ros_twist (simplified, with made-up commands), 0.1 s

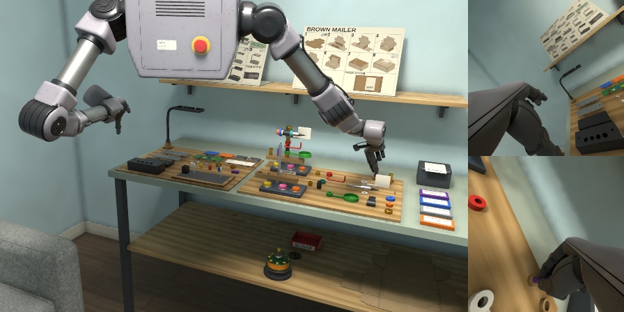R 443 -699 836, 0 -34 -94, 100 -1 0, 3, tips 15 38 124, 21 54 125, 5 58 125, -11 40 62, -27 38 56. L 339 310 1030, 50 0 -86, -86 0 -50, 96, tips 15 12 123, 26 -105 124, 5 -106 125, -16 -106 122, -40 -102 103. Base. Camera -1147 -195 1377, 95 5 -30, 6 -100 2

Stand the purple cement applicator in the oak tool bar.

right_twist: {linear: {x: 0.000, y: 0.000, z: 0.000}, angular: {x: 0.00, y: 0.00, z: 0.00}}
right_gripper: {position: 0.000}
right_thumb: {thumb_x: 0.000, thumb_y: 0.000, thumb_z: 0.000}
right_index: {index_x: 0.000, index_y: 0.000, index_z: 0.000}
right_middle: {middle_x: 0.000, middle_y: 0.000, middle_z: 0.000}
right_ring: {ring_x: 0.000, ring_y: 0.000, ring_z: 0.000}
right_little: {little_x: 0.000, little_y: 0.000, little_z: 0.000}
left_twist: {linear: {x: 0.000, y: 0.000, z: 0.000}, angular: {x: 0.00, y: 0.00, z: 0.00}}
left_gripper: {position: 0.096}
left_thumb: {thumb_x: 0.000, thumb_y: 0.000, thumb_z: 0.000}
left_index: {index_x: 0.000, index_y: 0.000, index_z: 0.000}
left_middle: {middle_x: 0.000, middle_y: 0.000, middle_z: 0.000}
left_ring: {ring_x: 0.000, ring_y: 0.000, ring_z: 0.000}
left_little: {little_x: 0.000, little_y: 0.000, little_z: 0.000}
cmd_vel: {linear: {x: 0.000, y: 0.000}, angular: {z: 0.00}}
